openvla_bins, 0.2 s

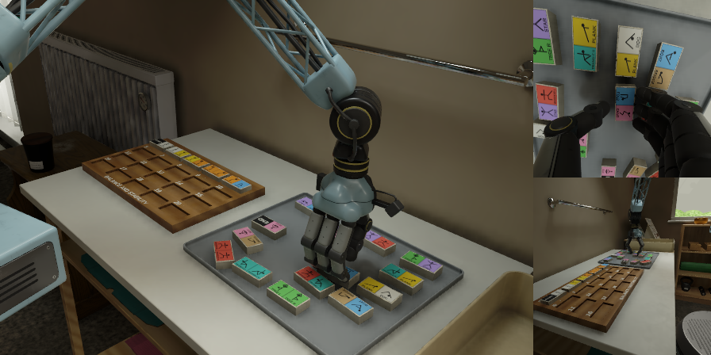R 138 149 972, -3 91 42, -67 29 -68, 40, tips 0 -33 176, 30 31 178, 0 31 178, -30 31 178. Camera 1365, 1 -90 -44

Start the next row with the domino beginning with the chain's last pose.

128 131 129 128 128 128 68 128 128 128 128 128 128 128 128 128 128 128 128
